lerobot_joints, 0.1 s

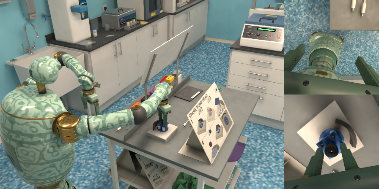R joints 103 36 -94 58 -121 108 3, 633 -318 97, 0 0 -100, 26 97 0, 37. L joints 123 12 -96 115 -99 96 -109, 349 -6 169, 0 0 -100, 0 -100 0, 110. Torso joints 272. Base. Camera -362 -1192 1030, 60 63 -49, 71 -71 -4
{"right_j1.pos": 102.9, "right_j2.pos": 35.6, "right_j3.pos": -94.4, "right_j4.pos": 57.9, "right_j5.pos": -121.1, "right_j6.pos": 107.7, "right_j7.pos": 2.6, "right_grip.pos": 33, "left_j1.pos": 123.4, "left_j2.pos": 12.3, "left_j3.pos": -96.1, "left_j4.pos": 115.5, "left_j5.pos": -98.6, "left_j6.pos": 95.6, "left_j7.pos": -108.7, "left_grip.pos": 100, "t1.pos": 271.8, "forward.pos": 0.0, "left.pos": 0.0, "turn_left.pos": 0.0}

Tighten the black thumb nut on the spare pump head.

{"right_j1.pos": 104.5, "right_j2.pos": 35.5, "right_j3.pos": -97.7, "right_j4.pos": 58.1, "right_j5.pos": -118.0, "right_j6.pos": 105.9, "right_j7.pos": -27.4, "right_grip.pos": 33, "left_j1.pos": 123.4, "left_j2.pos": 12.3, "left_j3.pos": -96.1, "left_j4.pos": 115.5, "left_j5.pos": -98.6, "left_j6.pos": 95.6, "left_j7.pos": -108.7, "left_grip.pos": 100, "t1.pos": 271.8, "forward.pos": 0.0, "left.pos": 0.0, "turn_left.pos": 0.0}
